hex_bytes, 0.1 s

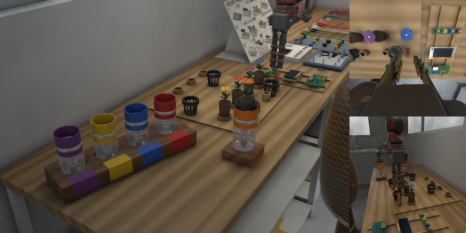R 370 483 1329, -1 100 0, 54 0 84, 36. Base. Camera 614, -1 47 88, 100 3 0

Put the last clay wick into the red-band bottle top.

7FC801843800800800BAD800800800
